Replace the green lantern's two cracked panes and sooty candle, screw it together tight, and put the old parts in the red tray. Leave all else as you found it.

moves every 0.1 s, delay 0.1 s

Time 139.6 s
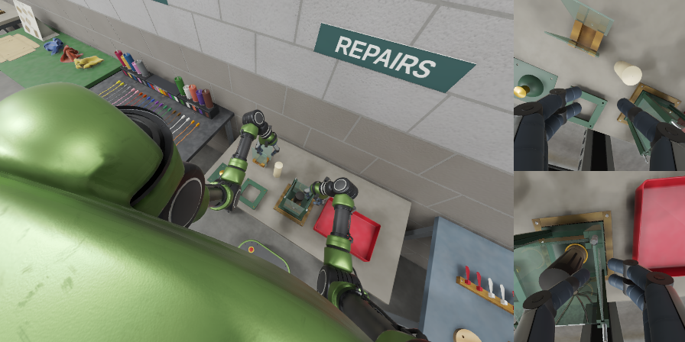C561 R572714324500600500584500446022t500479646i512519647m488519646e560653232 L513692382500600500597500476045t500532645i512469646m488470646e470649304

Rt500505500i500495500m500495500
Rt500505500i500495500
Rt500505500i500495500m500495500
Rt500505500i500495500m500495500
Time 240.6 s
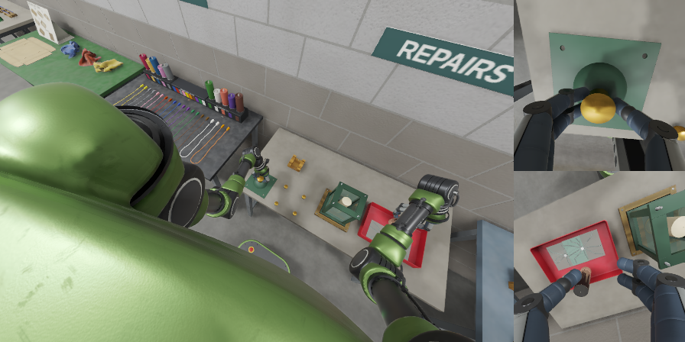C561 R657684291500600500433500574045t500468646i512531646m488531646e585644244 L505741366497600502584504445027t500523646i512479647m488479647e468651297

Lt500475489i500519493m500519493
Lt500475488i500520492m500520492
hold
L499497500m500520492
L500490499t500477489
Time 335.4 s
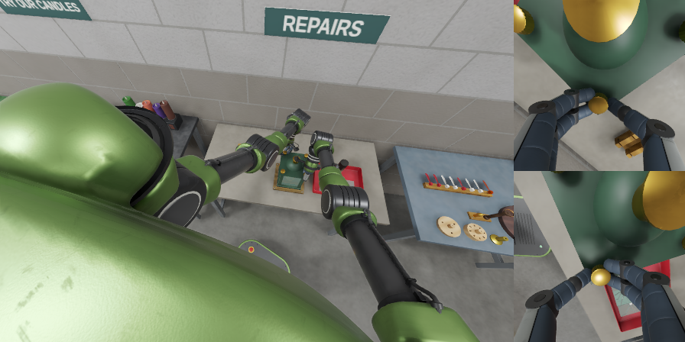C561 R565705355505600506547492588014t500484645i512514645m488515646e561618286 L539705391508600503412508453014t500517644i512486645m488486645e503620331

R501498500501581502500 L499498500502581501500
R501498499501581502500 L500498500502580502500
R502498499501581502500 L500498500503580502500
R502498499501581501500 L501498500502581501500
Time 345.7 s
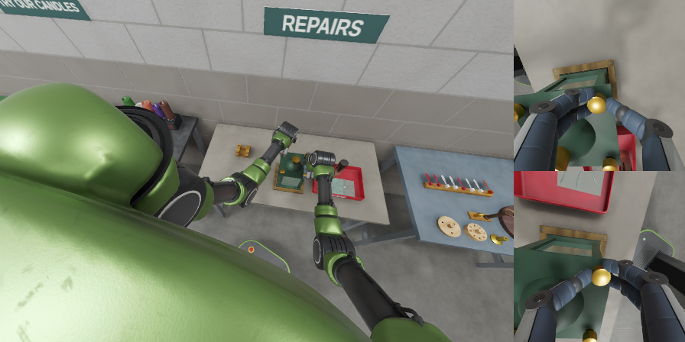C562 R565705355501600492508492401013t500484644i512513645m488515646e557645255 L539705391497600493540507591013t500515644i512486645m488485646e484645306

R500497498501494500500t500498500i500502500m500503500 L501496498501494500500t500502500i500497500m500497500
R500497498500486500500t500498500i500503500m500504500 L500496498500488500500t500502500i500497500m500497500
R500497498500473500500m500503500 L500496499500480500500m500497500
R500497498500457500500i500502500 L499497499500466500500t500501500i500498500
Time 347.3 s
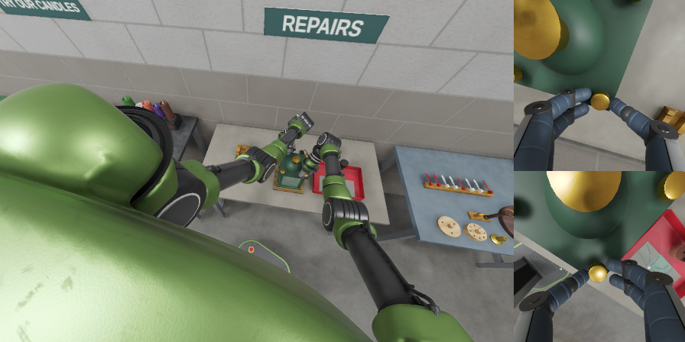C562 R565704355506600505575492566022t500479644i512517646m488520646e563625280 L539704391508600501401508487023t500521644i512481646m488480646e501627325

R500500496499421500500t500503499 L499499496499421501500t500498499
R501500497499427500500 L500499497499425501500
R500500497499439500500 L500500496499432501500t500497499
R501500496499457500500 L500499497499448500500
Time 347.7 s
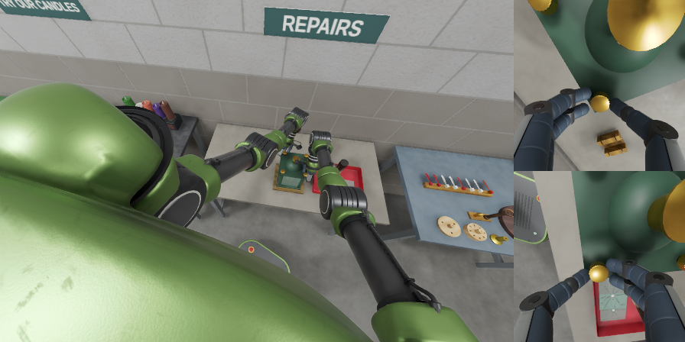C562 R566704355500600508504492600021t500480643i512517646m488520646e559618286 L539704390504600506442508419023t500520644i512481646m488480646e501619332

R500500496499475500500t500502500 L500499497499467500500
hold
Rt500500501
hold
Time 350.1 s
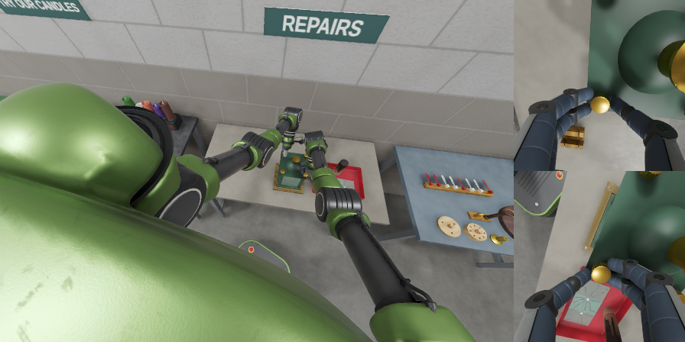C562 R565705354497600506467493594019t500482646i512519647m488517647e557620285 L539705390501600507483507402022t500522646i512484647m488483647e498620333

R499498497500526500500t500516493i500486495m500486495 L499498498500534500500t500496499i500503499m500503499
R499498498500543500500t500513494i500489496m500488496 L499498498501552500500t500485494i500511496m500510496
R499498498500559500500t500515493i500487495m500487495 L499498498501565500500t500474487i500518492m500518492
R498498498500570500500t500518491i500485494m500486494 L499498499500573500500t500470483i500521490m500520490
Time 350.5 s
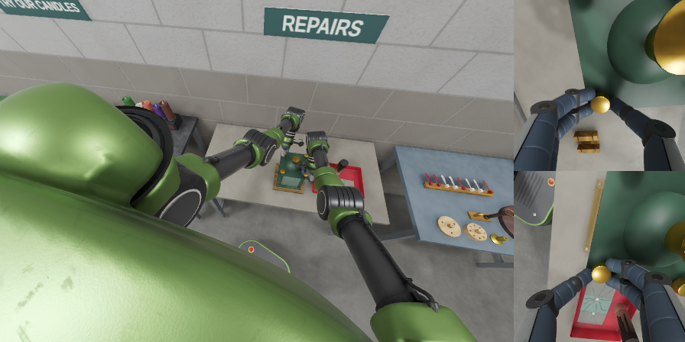C562 R565705354499600507489493599014t500484644i512516646m488514646e558619286 L539705391503600506456507410016t500520645i512487646m488487646e501618334

R499498498500576500500t500522489i500483493m500484493 L499497499500577500500t500471485
R499498499500578500500t500524488i500481492m500482492 L499497500500579501500i500521490m500520491
R500498499500579501500t500526486i500479491m500480491 L499497500501579501500
R500498500500579501500m500481491 L499497500501580501500
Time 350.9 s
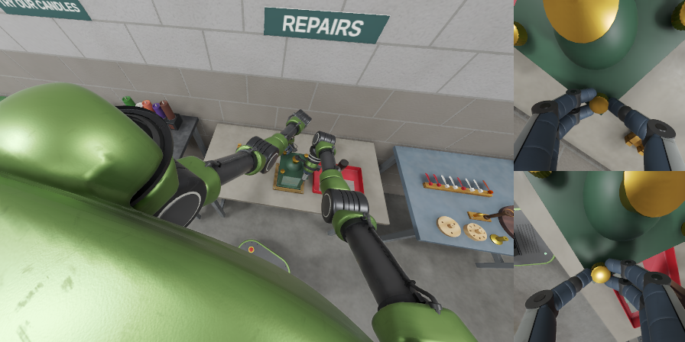C561 R565705354505600506559492580013t500484644i512516646m488513645e562622283 L539705391508600502406508466013t500518644i512488646m488487645e502623328

R500498500501580501500 L499497500501579501500
R501498500501580501500 L500497499501579501500t500477490i500518492m500516493
R501498500501580501500 L500497499502579501500t500481492i500516493m500513495
R502498500501580501500 L500497499502580501500t500480491i500518492m500514494
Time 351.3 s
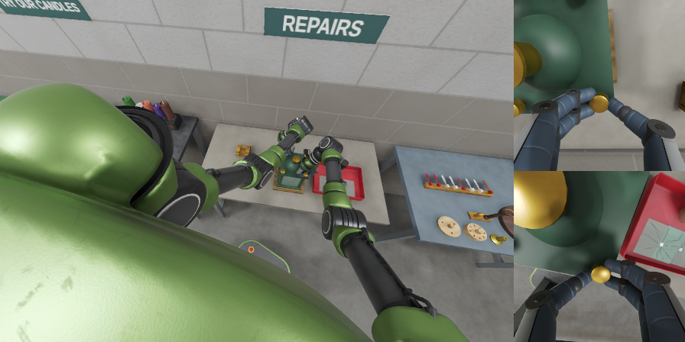C561 R565705355508600500599492512012t500484644i512515646m488512645e563633272 L539705391508600496411509546013t500517644i512487646m488488645e498634318

R502497499501578501500 L499498498502577501500t500477489i500522490m500516493
R502497499502565500500 L499498498502565501500t500475488i500525488m500517492
R500499497500482500500 L499499498500481500500t500474487i500529485
R499499496500461500500
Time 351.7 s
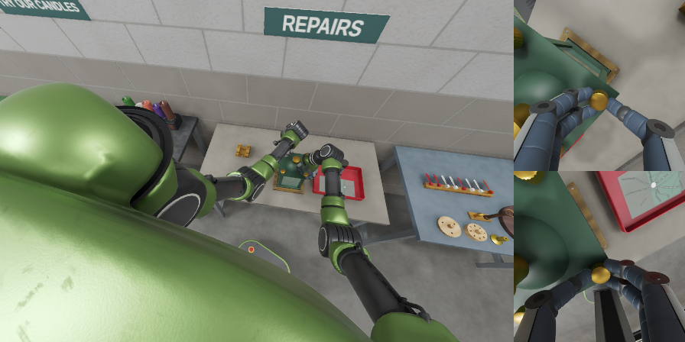C562 R565705355506600494578492438012t500484644i512513645m488514646e561641261 L540705391502600492470508595011t500516643i512484647m488491645e490641309

Ri500484492m500478490 Lt500476488i500531484
hold
Ri500481491m500480490 Lm500507497
R501499497501496500500i500479490 L499498496500497500500m500500501
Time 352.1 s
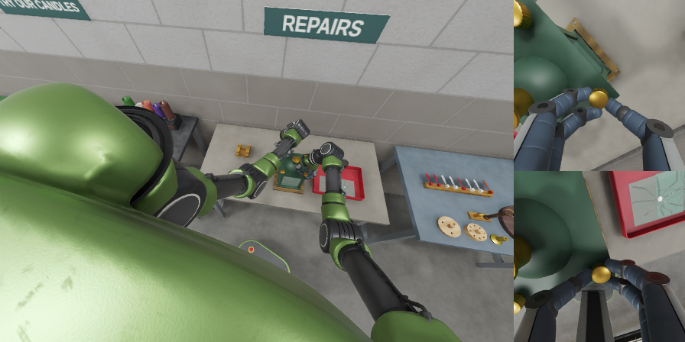C562 R564705354507600495593492464012t500485644i512515646m488512646e562638265 L540705391505600493444509582006t500514643i512483647m488499641e493639312

R502499498502507500500 L498498495501511501500t500478489i500527487m500494503
R503498498502519500500 L496499494501528502500t500480490i500526488m500493504
R503498498502538500500 L496499494501547502500t500481491i500525488m500492504
R503498498501554500500 L497499494501560501500t500482491i500530485m500491504
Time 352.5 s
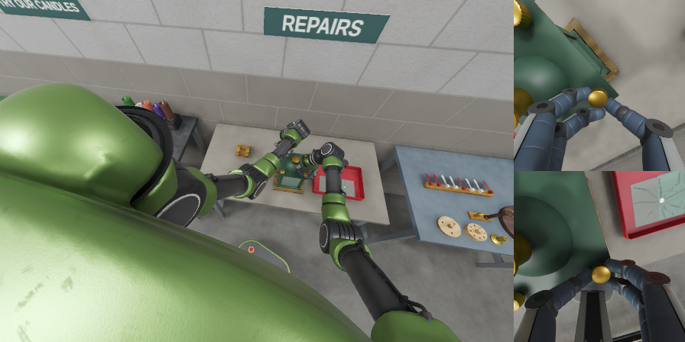C562 R564705354506600496592493461012t500484644i512515646m488512645e562639264 L540705391504600494449508586005t500514643i512482647m488501640e492639311

R503498499501561500500 L497499494501559501500t500483492i500532484m500489505
R502498498501558500500i500483492m500479490 L497500496501551500500t500484493
R501498498501542500500i500485493m500476489 L497500497501534500500
R500498498501525500500i500489495m500474488 Li500531485m500488506
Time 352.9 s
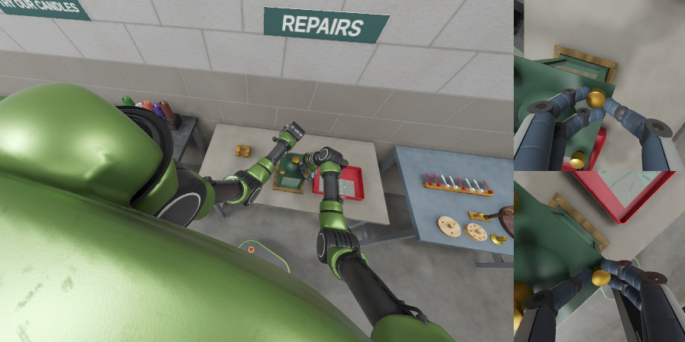C562 R565705355503600494557493418011t500484643i512509644m488516646e560643258 L540704391499600493504507600004t500513642i512480648m488502640e487644307

R499499498 L496500498500509500500i500530485m500486506
R499499498501505499500i500493496m500473487
R499499497 Lt500485493i500533483m500485507
Li500535482
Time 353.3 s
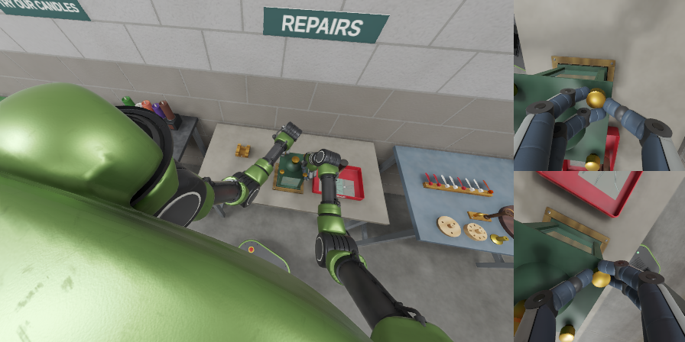C562 R565705355501600494539494408010t500485643i512507643m488517646e558644256 L540704391499600493519507598004t500513643i512480648m488502640e485644306

L496500497
R499499498500500500500 L499498498500500500500i500533483m500484507
hold
Lm500483508
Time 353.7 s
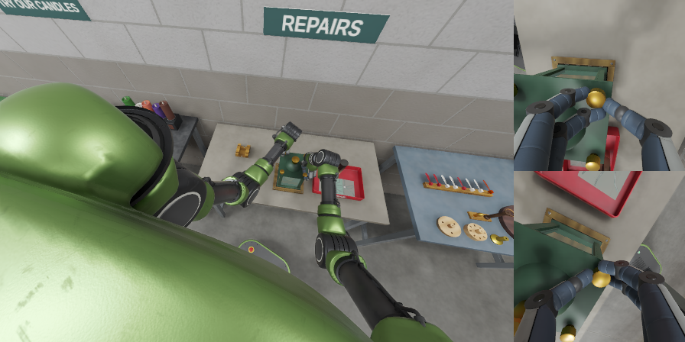C562 R565705355501600494538494408010t500485643i512507643m488517646e558644256 L540704391499600493519507598005t500513643i512480648m488502641e485644306

Ri500493497m500472486 Li500534482
R499499498 L499498498500500500500
Li500534481m500489504
hold
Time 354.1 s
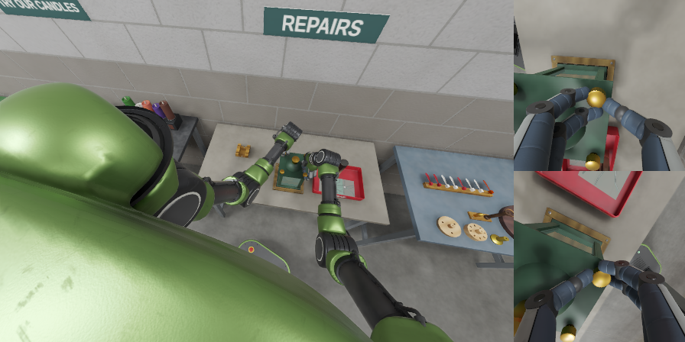C562 R565705355501600494538494408010t500485643i512507643m488517646e559644256 L540704391499600494519507598006t500513643i512480648m488498643e486644306

hold
Lt500486494i500533483
Rt500513494i500496498m500484494 L497498498t500493497i500518493m500495502
R498499496500499499500t500500499i500499500m500499500 L495499497500502501500t500499500i500501500m500501500
R498499495500498499500t500499500i500502500m500501500 L494499497t500501500i500499500m500499500
R498498496500496499500t500498500i500503500m500502500 Lt500502500i500497500m500497501
R498498496500488499500t500498500i500504500m500504500 Lt500503499i500497499m500494500
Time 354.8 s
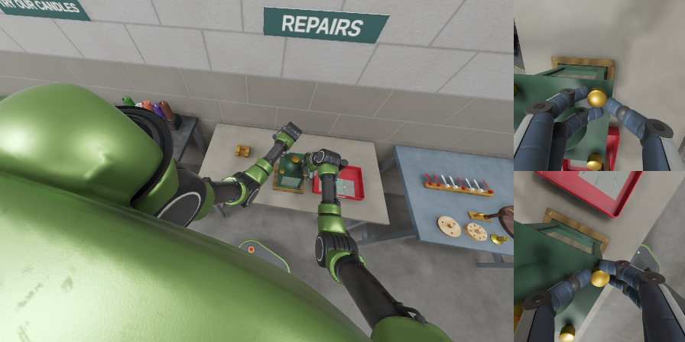C562 R565704355501600494539494408016t500481644i512509644m488518647e558644256 L540704391498600494520506598009t500515644i512479648m488499642e485644306

R498497496500477499500 L495499498t500509500i500493499m500483502
R498497496501463499500i500502500 L495491498t500521501i500486499m500467503
R498497497501451499500 L494477498t500521502i500485499m500458503
R498498498501442499500t500503499 L487465497500497500500t500514502i500490500m500462501
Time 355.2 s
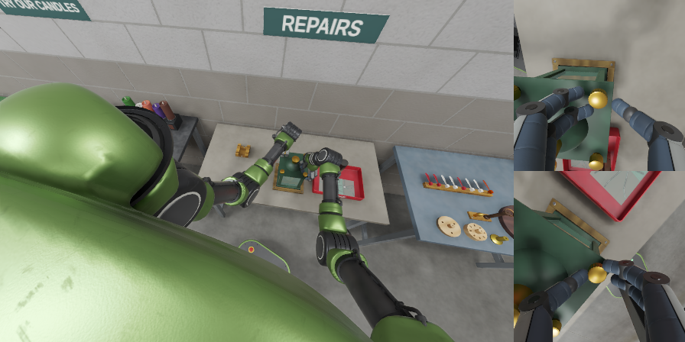C561 R565704355504600495560493420023t500478644i512513644m488522647e559643257 L539703391498600494520506598038t500529644i512469647m488479645e485644307

R499498499501437500500 L475458496501492500500t500506501i500495500m500486501
R500499499500435500500t500503499i500499499 L461458494503486500500m500501501
R500500498500434501500t500503499 L450460492504482500500m500508501
R499500498500440501500i500497499 L446464492504481500500
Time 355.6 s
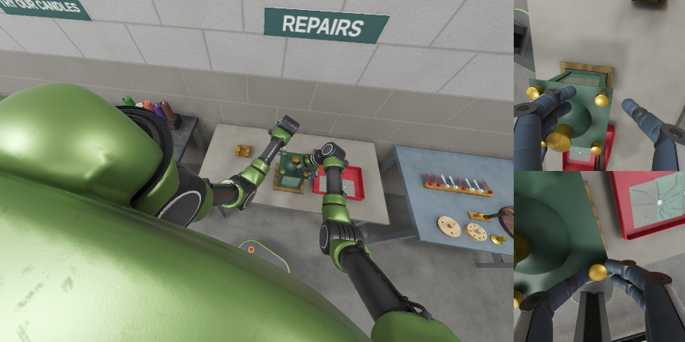C561 R565704355507600498596493472022t500479644i512515644m488522647e562639264 L532691390499600496512505599061t500538645i512462647m488458646e483646305

R499500497500450501500t500503499i500497499 L449467492504482500500
R499500498500464501500 L456473493503485500500
R499500498i500495498 L466479494502488500500
Ri500494498 L477486495501492500500
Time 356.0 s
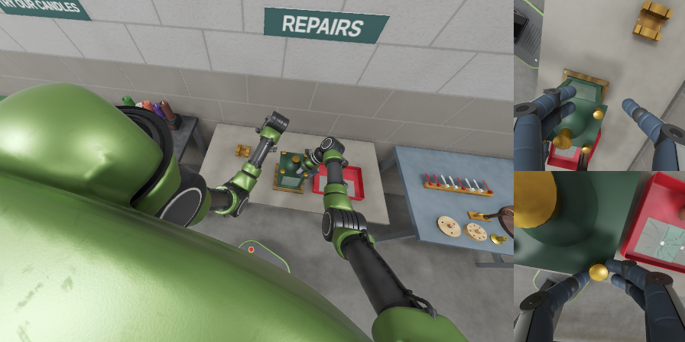C561 R565704355506600502597493525022t500480643i512516645m488522647e564631274 L516681388500600500492500600059t500538645i512462647m488462647e476650299

Rt500502499 L487491497
Ri500493498
Ri500492498
Rt500501500i500492497
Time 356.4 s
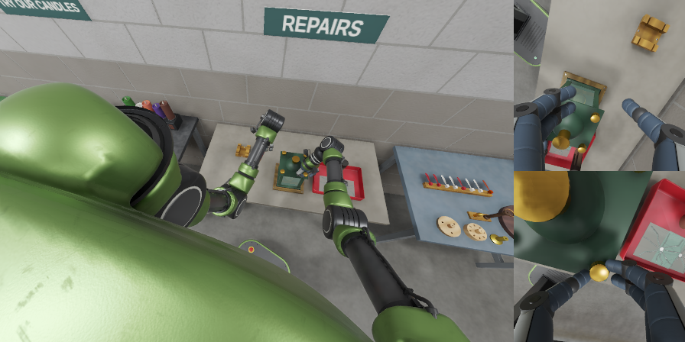C561 R565705354506600502596494528021t500481643i512516645m488522647e564631274 L512679388500600500488500599059t500538645i512462647m488462647e475650298

Ri500491497
hold
R499499499t500495502i500502502m500495500
Ri500504502
R498499500m500495500
R499499500i500501501
R500499500501501500500t500511497i500491497m500492497
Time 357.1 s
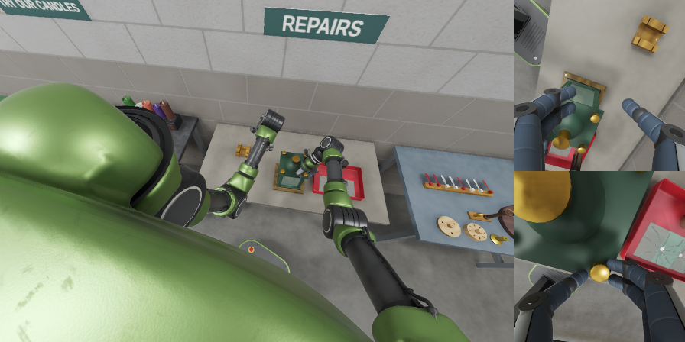C561 R565705355506600502596494528025t500476645i512519646m488518647e564631274 L512679388500600500488500599059t500538645i512462647m488462647e475650298

R500499499500503500500t500523491i500482493m500484493
R500499499500506500500t500530485i500476489m500478489
R500499499500509500500t500524488m500480491
R500498499500515500500t500524488i500477490m500480491
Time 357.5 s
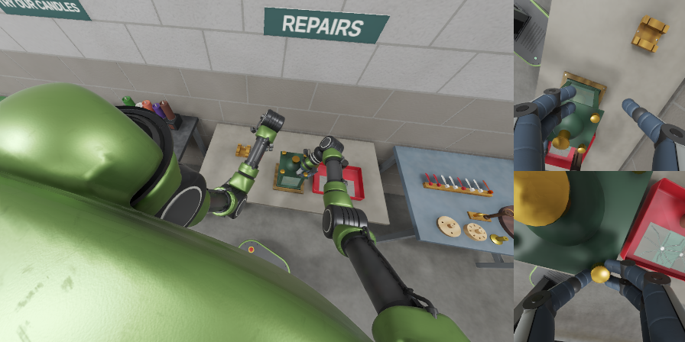C561 R565705355506600502597494525013t500484643i512515645m488513645e564631274 L512679388500600500488500599059t500538645i512462647m488462647e475650298

R500498499501523500500 L500499498
R500498499500529500500
R500498500500533500500m500481492
R500498499500531500500
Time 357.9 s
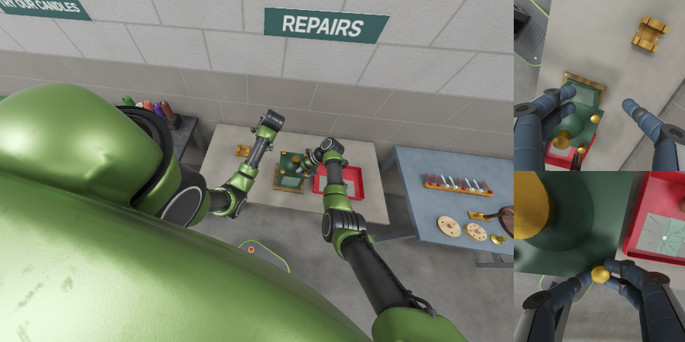C561 R565705355507600501600493507012t500484643i512514645m488512645e564633271 L512679388500600500488500599059t500538645i512462647m488462647e475650298

R501499498500524500500i500479490m500479490
R500499497500516501500
R500499496500511501500i500482491m500477488
R500499496500509500500
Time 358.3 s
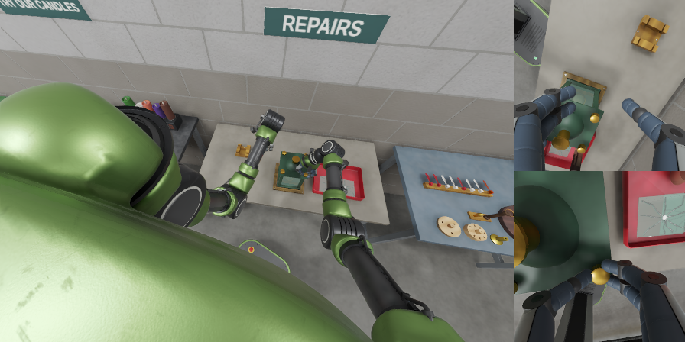C562 R565705355507600499598493480012t500484643i512511645m488515646e563636267 L512679388500600500488500599059t500538645i512462647m488462647e475650297

R500499496500509500500
R500499496500508500500
hold
R500499496
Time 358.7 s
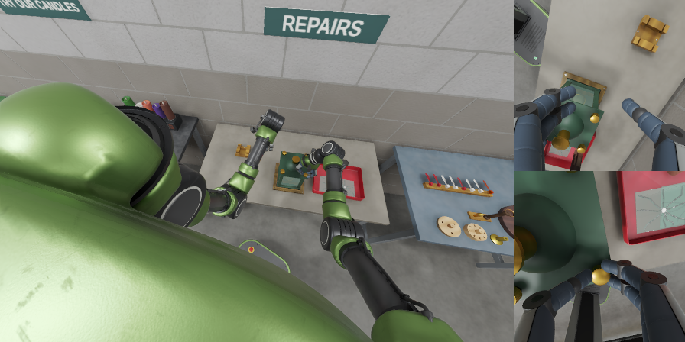C562 R565705355506600498596494471012t500484643i512511645m488515646e563637266 L512679388500600500488500599059t500538645i512462647m488462647e475650297

hold
Rt500523489i500484493m500474488
hold
hold
R500499498500500500500
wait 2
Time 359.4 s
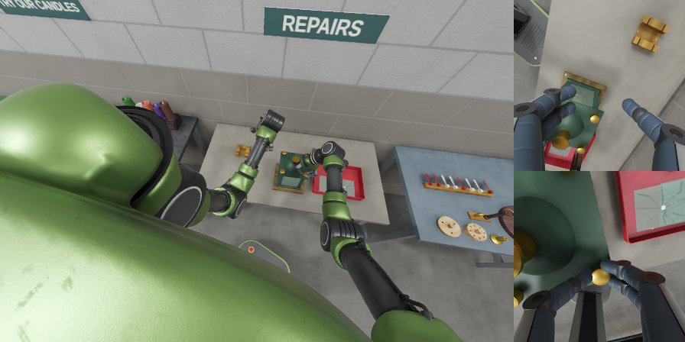C562 R565705355506600498595494469012t500484643i512510645m488516646e563637266 L512679388500600500488500599059t500538645i512462647m488462647e475650297

hold
R500499498
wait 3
Rt500517493i500489495m500481492
R500499497t500505498i500497498m500494498
R500499496t500499500i500501500m500501500
Rt500498500i500502500m500502500
Rt500497500i500503500m500503500
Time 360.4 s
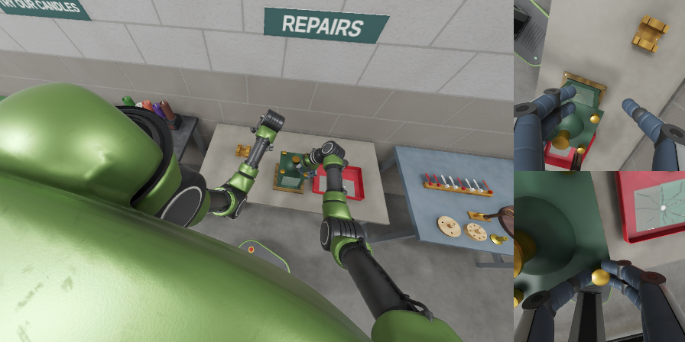C561 R565705356506600498595494469014t500482643i512511645m488517646e563637266 L512679388500600500488500599059t500538645i512462647m488462647e475650298

Rt500496500i500505500m500505500
Rt500484501i500520500m500514500
Rt500479502i500529500m500518500
Rt500484502i500522500m500515500
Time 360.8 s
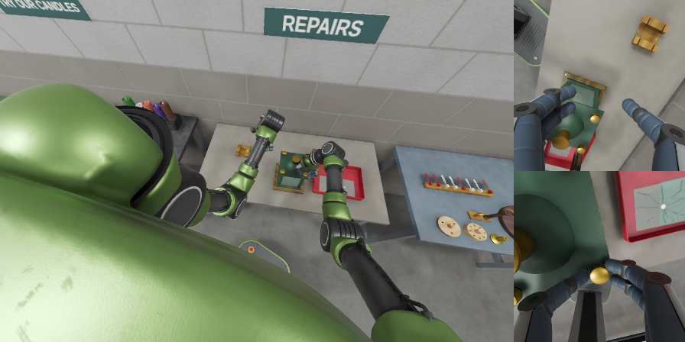C561 R565705355506600498595494469027t500476643i512519646m488523647e563638266 L512679388500600500488500599059t500538645i512462647m488462647e475650298

Rt500493501i500510500
hold
hold
hold
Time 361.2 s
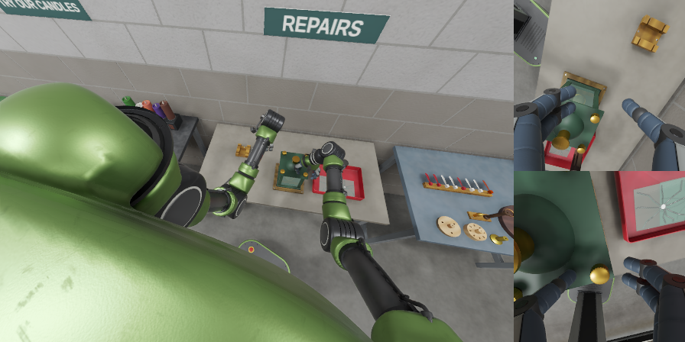C561 R565705355506600498595494469060t500461645i512539646m488537647e563638266 L512679388500600500488500599059t500538645i512462647m488462647e475650298

R500498498i500499500
hold
R500498498
R501495498
R501482497
R503468493
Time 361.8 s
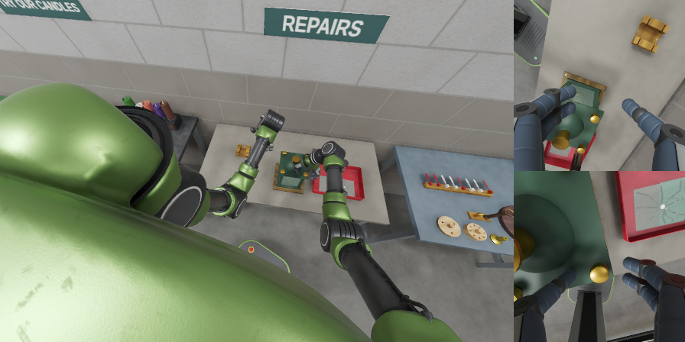C561 R565704355506600498595494469060t500461645i512538646m488537647e563638266 L512679388500600500488500599059t500538645i512462647m488462647e475650298

R509460481
R516458468
R523460456
R526463451
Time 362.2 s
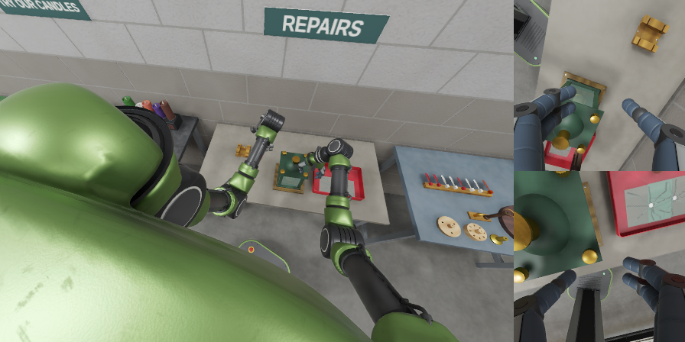C562 R568693350506600498595494469060t500461645i512538646m488537647e563640262 L512679388500600500488500599059t500538645i512462647m488462647e475650298

R526467452
R523471456
R518477465
R513483474
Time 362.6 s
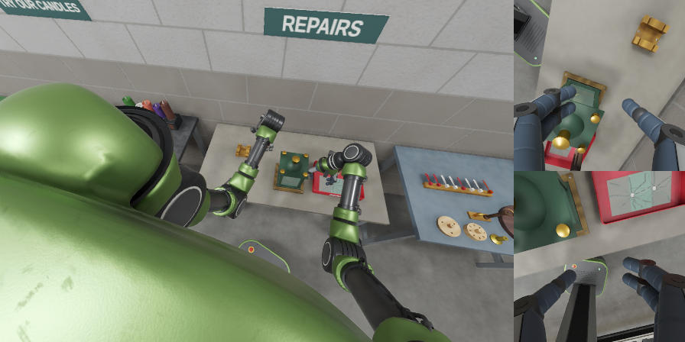C561 R575683337506600499595494469060t500461645i512538646m488537647e564646252 L512679388500600500488500599059t500538645i512462647m488462647e475650298

hold
R504495492
hold
hold
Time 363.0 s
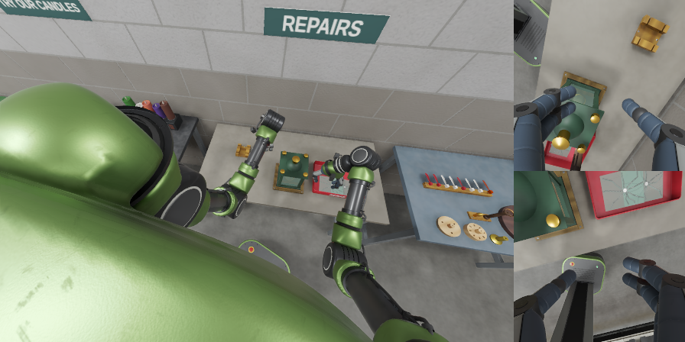C561 R578680332506600498595494469060t500461645i512538646m488537647e565647248 L512679388500600500488500599059t500538645i512462647m488462647e475650298

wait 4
R499500500
hold
hold
hold
R500499499
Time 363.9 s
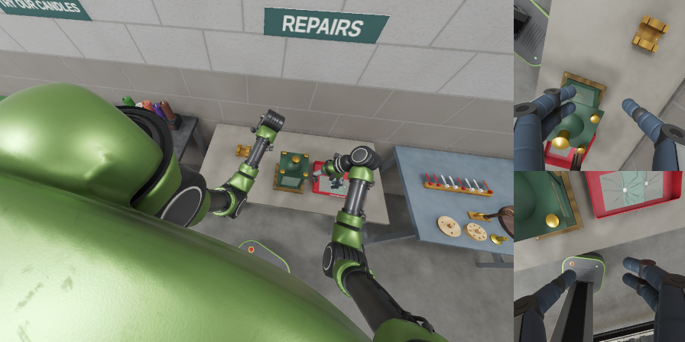C561 R578680332506600498595494469060t500461645i512538646m488537647e565647248 L512679388500600500488500599059t500538645i512462647m488462647e475650298

hold
hold
hold
hold
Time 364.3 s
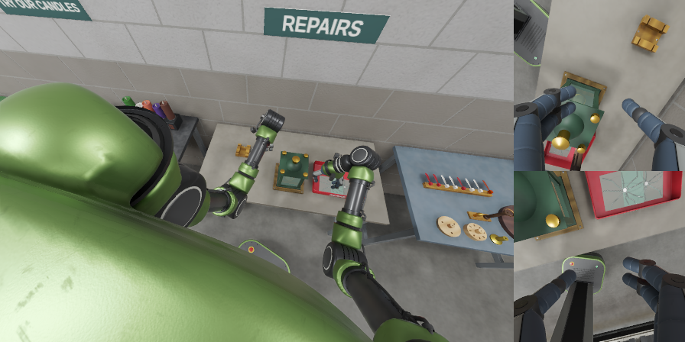C561 R578680332506600498595494469060t500461645i512538646m488537647e565647249 L512679388500600500488500599059t500538645i512462647m488462647e475650298

hold
hold
hold
hold
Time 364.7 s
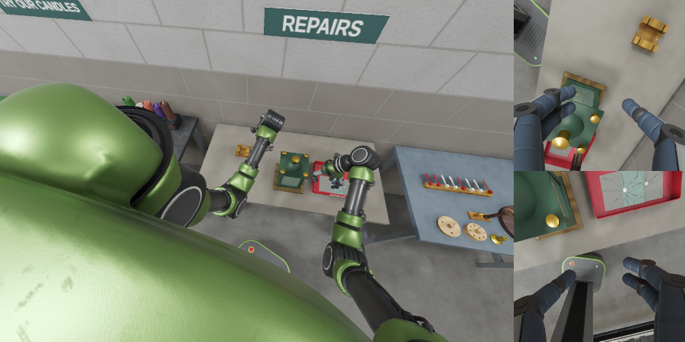C561 R578680332506600498595494469060t500461645i512538646m488537647e565647249 L512679388500600500488500599059t500538645i512462647m488462647e475650298

done
